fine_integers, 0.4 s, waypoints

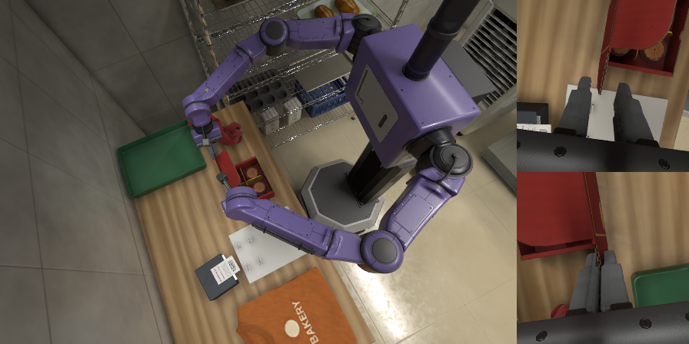R 654 -95 193, 1 35 -94, 98 16 7, 6. L 615 129 243, 12 -33 -94, -98 -16 -7, 27. Base. Camera 555 398 1083, -4 -39 -92, -96 27 -7
65412,-9537,19293,-18607,-22166,-4039,600,61531,12885,24333,22204,-19130,4640,2732,0,0,0

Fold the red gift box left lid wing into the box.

65409,-9514,19274,-18602,-22168,-4037,797,62170,11136,19519,22169,-19337,4823,2732,0,0,1
